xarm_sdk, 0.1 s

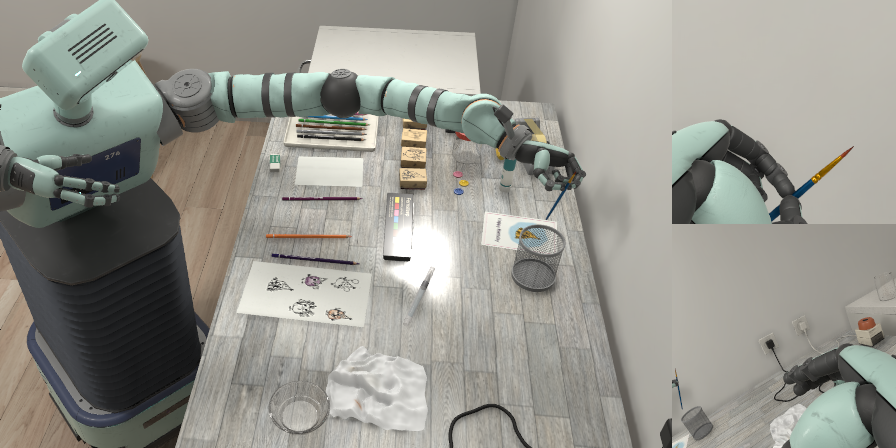R 458 -83 357, 6 93 -35, 100 -6 2, 81, tips 13 -10 103, 18 89 104, 3 90 105. L 828 555 229, 83 -48 -29, -49 -87 4, 0, tips 15 -30 90, 16 -44 91, 5 -37 56. Camera 1311 -344 1004, -57 47 -67, 63 77 0
right.set_servo_cartesian([458.2, -83.3, 357.3, 176.1, -69.3, 90.3])
right.set_gripper_position(850)
right.move_thumb(12.6, -10.3, 103.3)
right.move_index(17.8, 89.0, 104.3)
right.move_middle(3.4, 89.6, 105.3)
left.set_servo_cartesian([828.1, 555.1, 229.4, 172.5, -72.9, -22.0])
left.set_gripper_position(0)
left.move_thumb(14.8, -30.4, 89.8)
left.move_index(16.5, -43.6, 91.3)
left.move_middle(5.4, -36.6, 55.7)

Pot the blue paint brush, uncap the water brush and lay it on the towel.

right.set_servo_cartesian([458.3, -83.3, 357.2, 175.8, -69.3, 90.6])
left.set_servo_cartesian([827.8, 555.0, 224.4, 172.5, -72.9, -22.0])
left.set_gripper_position(6)
left.move_thumb(15.3, -32.7, 89.0)
left.move_index(16.8, -41.5, 90.3)
left.move_middle(5.3, -36.6, 56.3)
